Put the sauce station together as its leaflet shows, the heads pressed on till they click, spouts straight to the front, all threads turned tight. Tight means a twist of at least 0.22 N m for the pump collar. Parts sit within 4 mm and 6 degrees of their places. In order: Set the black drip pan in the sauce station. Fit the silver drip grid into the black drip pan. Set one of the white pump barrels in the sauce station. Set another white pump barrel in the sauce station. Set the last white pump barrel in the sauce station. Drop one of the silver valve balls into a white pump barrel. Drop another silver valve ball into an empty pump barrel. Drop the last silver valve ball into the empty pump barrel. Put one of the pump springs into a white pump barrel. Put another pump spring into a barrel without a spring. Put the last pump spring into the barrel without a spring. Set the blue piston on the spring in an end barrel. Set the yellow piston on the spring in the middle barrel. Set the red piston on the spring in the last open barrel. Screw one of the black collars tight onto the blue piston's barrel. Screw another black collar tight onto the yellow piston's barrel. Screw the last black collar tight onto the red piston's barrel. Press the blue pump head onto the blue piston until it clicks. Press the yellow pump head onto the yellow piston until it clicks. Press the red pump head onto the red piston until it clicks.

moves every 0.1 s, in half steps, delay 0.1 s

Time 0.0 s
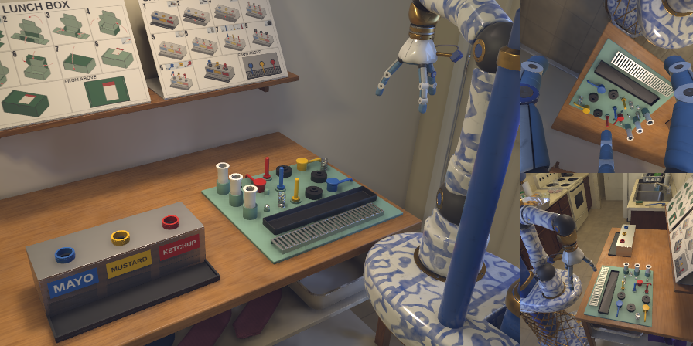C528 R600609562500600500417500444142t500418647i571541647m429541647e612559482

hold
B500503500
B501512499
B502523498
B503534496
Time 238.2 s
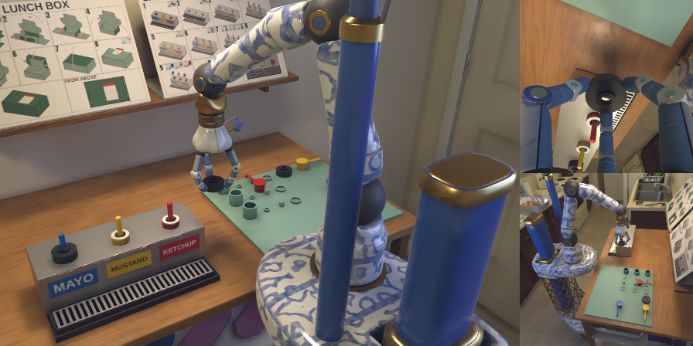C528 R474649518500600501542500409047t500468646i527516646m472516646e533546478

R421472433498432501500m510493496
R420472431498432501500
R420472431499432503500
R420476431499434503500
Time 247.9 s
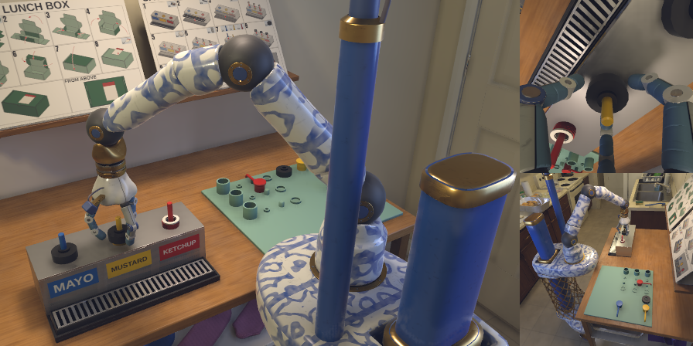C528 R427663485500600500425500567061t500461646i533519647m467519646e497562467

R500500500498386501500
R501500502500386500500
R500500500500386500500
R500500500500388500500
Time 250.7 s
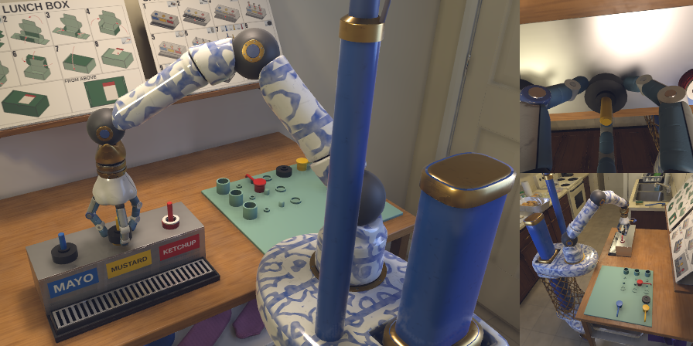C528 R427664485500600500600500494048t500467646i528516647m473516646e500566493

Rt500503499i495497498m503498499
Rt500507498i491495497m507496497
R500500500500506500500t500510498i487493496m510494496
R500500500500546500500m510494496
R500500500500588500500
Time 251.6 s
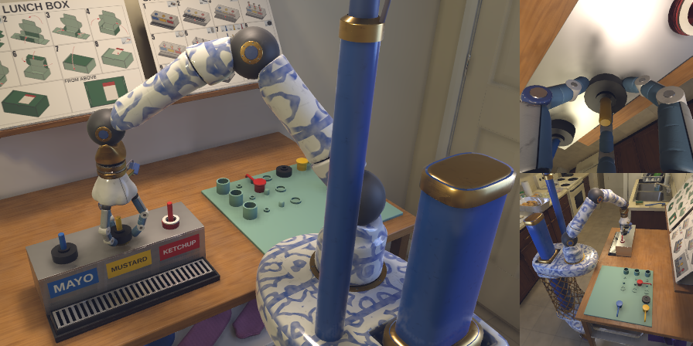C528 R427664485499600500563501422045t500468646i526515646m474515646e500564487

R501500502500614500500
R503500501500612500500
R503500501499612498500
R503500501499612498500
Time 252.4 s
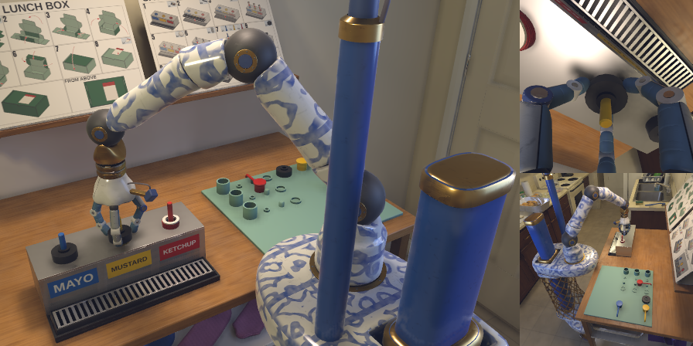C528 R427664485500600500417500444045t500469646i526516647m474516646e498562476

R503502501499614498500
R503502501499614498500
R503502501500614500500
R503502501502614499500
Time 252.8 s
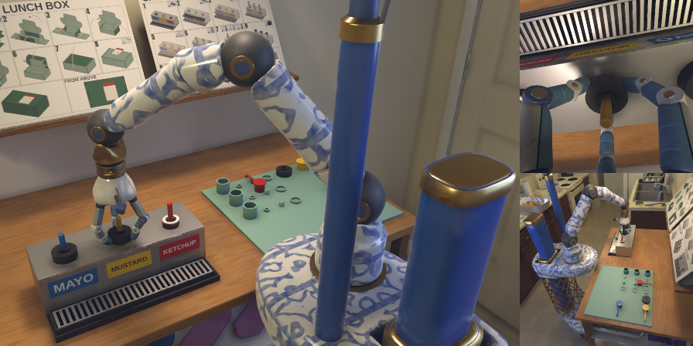C528 R427664485500600500403500523045t500469646i526516647m474516646e497562471

R503502501501614497500
R502502499499614498500
R503502501500612500500
R503502501500614500500e495506467
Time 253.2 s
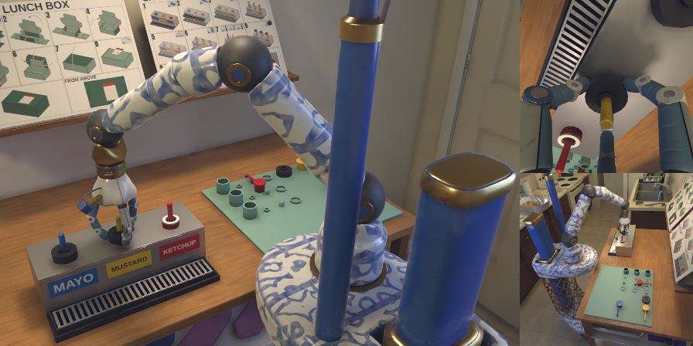C528 R427664485500600500451500587045t500469646i527516647m475516646e496563466

R502502499500614500500
R502502499501614497500i487495496
R503502501501614497500
R501502502500614500500
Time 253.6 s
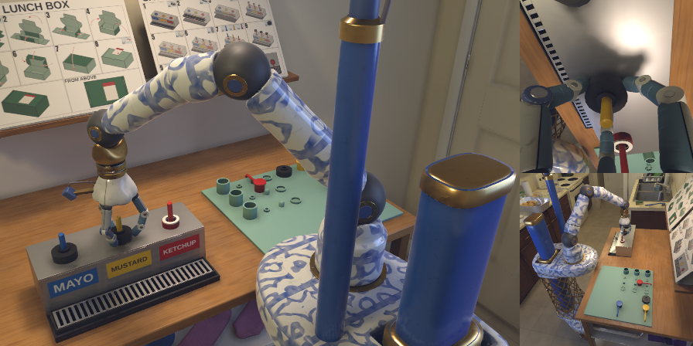C528 R427664485500600499532500595045t500469646i527515647m475516646e495564459

R503502501500614500500
R503504501499614498500
R501504502501612497500m510495497
R501502502501612497500
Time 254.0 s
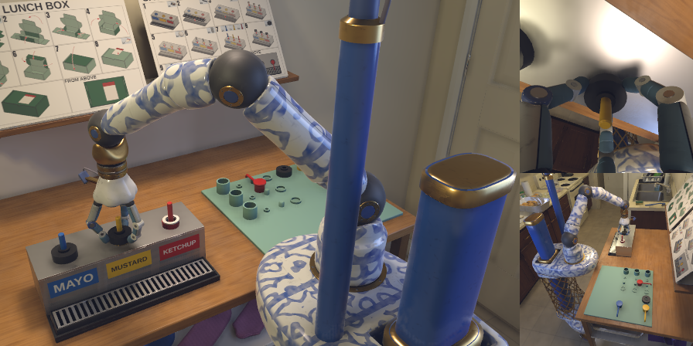C528 R427664485499600499591501541045t500468646i526515646m474515646e494566454

R501504502502614499500e489518462
R501504502500606500500
R501502502500568500500
hold
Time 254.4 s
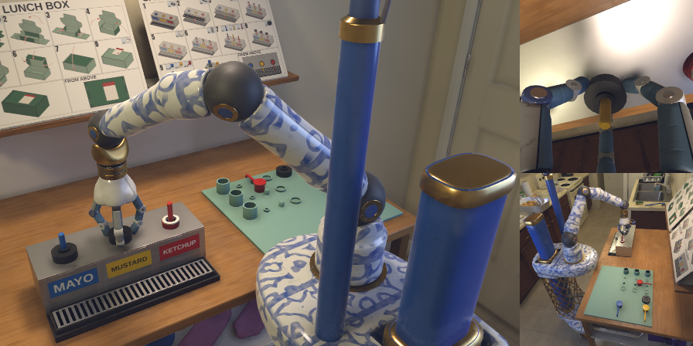C528 R427664485499600500594501466045t500468646i525516646m473515646e492569447

R501502502501504497500
Ri490494496m511496497
hold
Rt500506498i492495497m509497497
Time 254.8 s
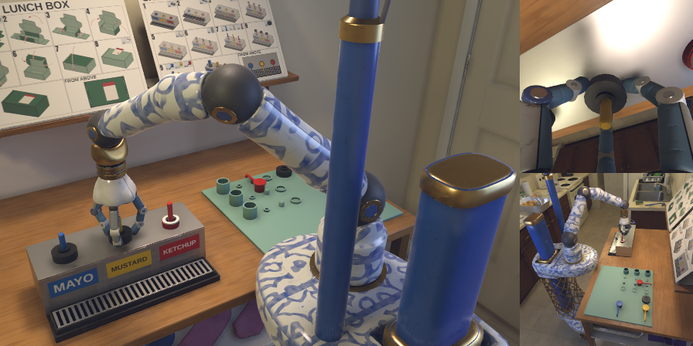C528 R427664485500600500592500461047t500468646i526516646m472515646e492569446

Rt500502499i497498499m503499499
Rt500499500i500501500m499500500
Rt500499500i501501500
Rt500498500i502501500m499501500
R501502502t500498500i502501500m499501500
Rt500494500i506503500m495504500
Rt500496500i506503500m495504500
Ri505502500
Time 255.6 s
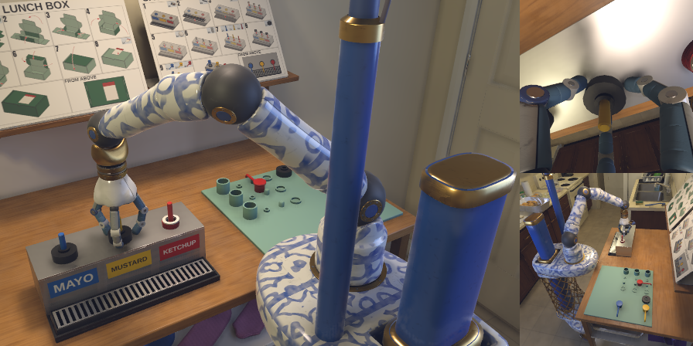C528 R427664485500600500592500461054t500464646i529518647m469517647e491570446

Rm499501500
R500500500500492500500
R500500500500454500500
R500498500498412501500
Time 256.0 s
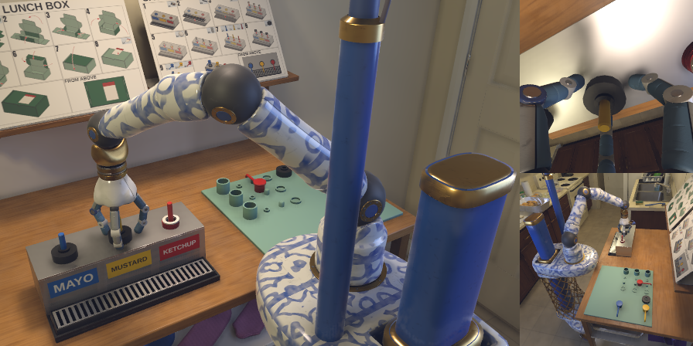C528 R427664485500600500593500464062t500461646i533520647m466520647e491570446

R500498500498390501500
R500498500499388503500
R500498500501386502500
R500498500501386502500
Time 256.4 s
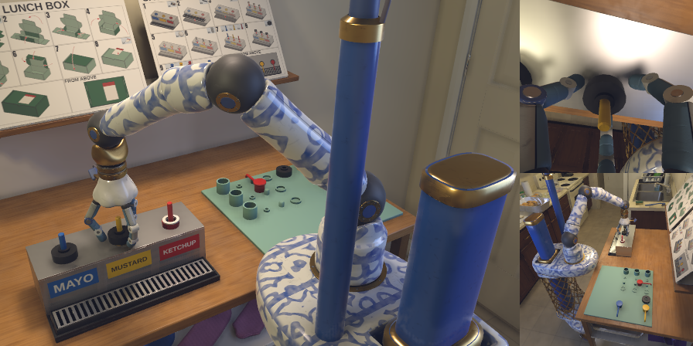C528 R427664485500600499594500533062t500461646i533520647m466520647e493567452

R500500500500388500500
R500500500500386500500
R500498500498388501500
R500498500498388501500e506494523
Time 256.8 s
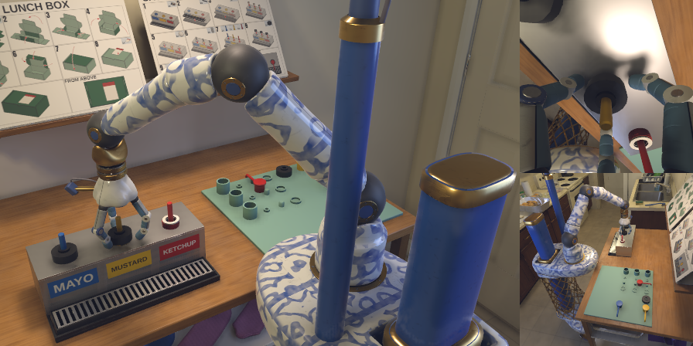C528 R427665485500600500539500592062t500461646i533520647m466520647e495564459

R500500500500386500500
R500500500500386500500
R500498500500388500500
R503498501500386500500
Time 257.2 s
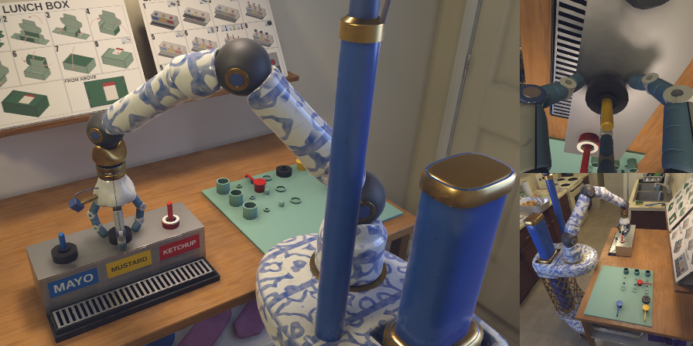C528 R427664485500600500459500591062t500461646i533520647m466520647e496563464

R500500500500386500500
R500500500500386500500
R500500500500388500500
R500498500498386501500
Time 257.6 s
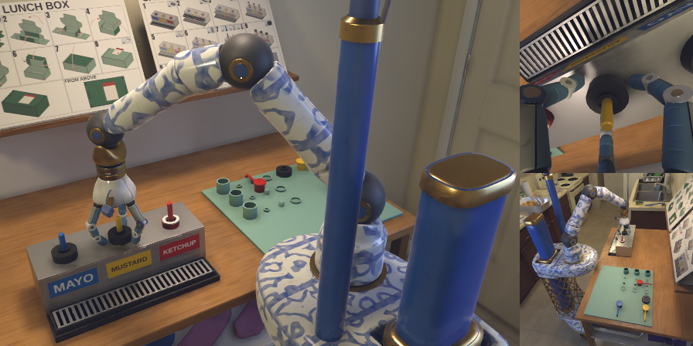C528 R427664485500600501405500531062t500461646i533520647m466520647e497563470

R500500500498386501500
R500500500500388500500
R502500499500388500500e502500518
R500498500500386500500
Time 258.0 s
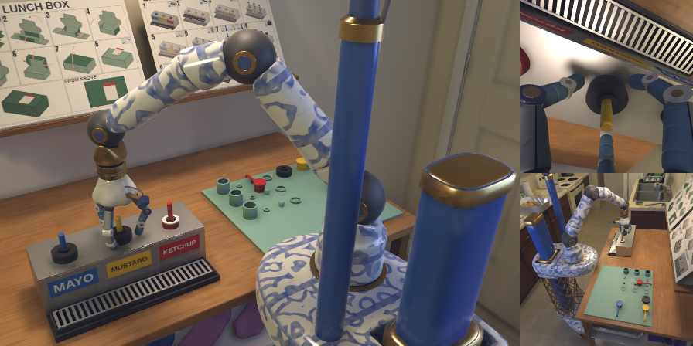C528 R427664485500600500413500451062t500461646i534520647m466520647e498562476

R500500500500386500500
R500500500501388502500
R500500500501386502500
R500498500500388500500
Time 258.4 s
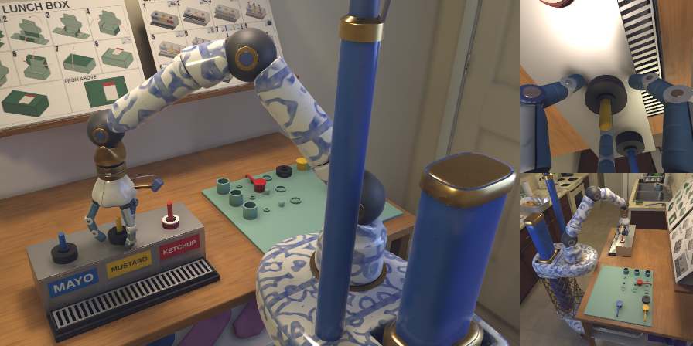C528 R427665485500600500477500403062t500461646i533520647m466520647e498563480

R500498500500386500500
R500498500500386500500
R502500499500388500500
R500500500498388501500
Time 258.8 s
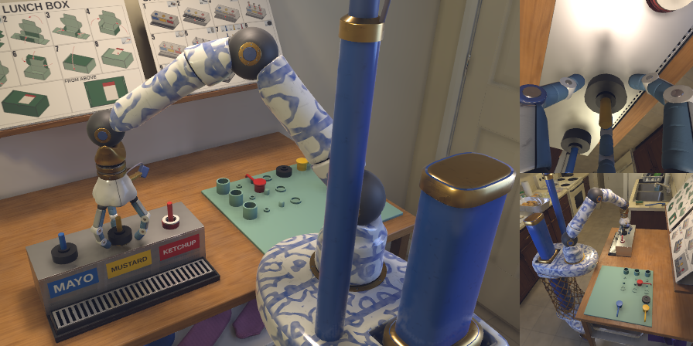C528 R427664485500600501557500418062t500461646i534520647m466520647e499564486

R501500502498388501500
R501500502500394500500e503508522
R500498500501432502500
hold
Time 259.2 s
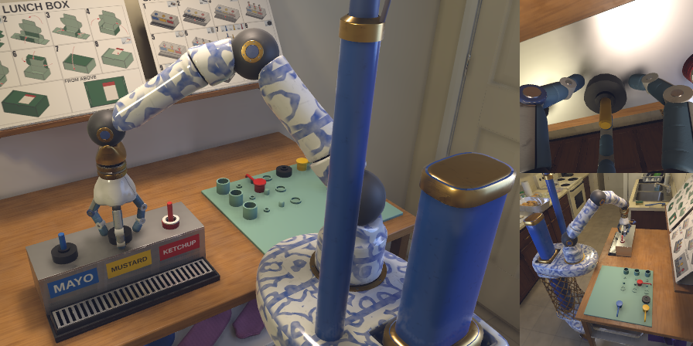C528 R427664485500600500599500483062t500461646i534520647m466520647e500566493

R500500500500496500500
hold
R500500500
Rt500502500i498498500m502499500
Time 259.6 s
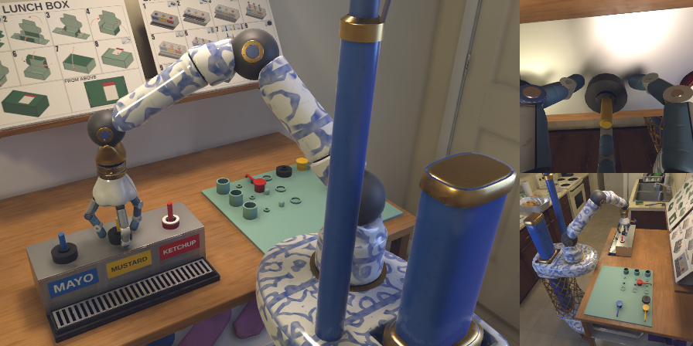C528 R427664485500600500600500495062t500461646i533520647m466520647e500566493

Rt500504500i496497500m504497500
Rt500504500i496497500
Rt500504500i496497500m504498500
Rt500504500i496497500m504498500
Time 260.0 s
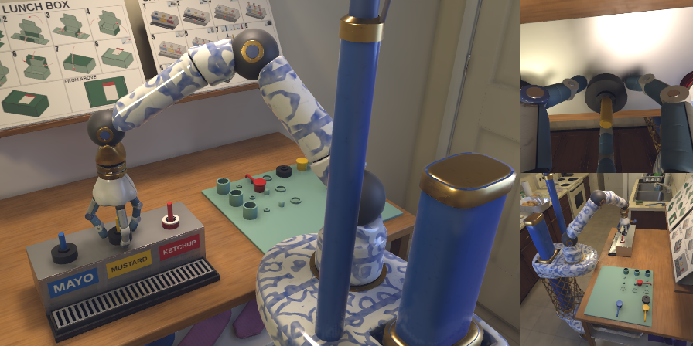C528 R427664485500600500600500495053t500465646i530517647m470517647e500566493

Rt500504500i496498500m504498500
Rt500499500i498499500m504498500
Rt500501500m501500500
Rt500505499i493496498m506497498
Rt500510498i488493496m511494496
R502500499500508500500t500512496i485492494m514492494
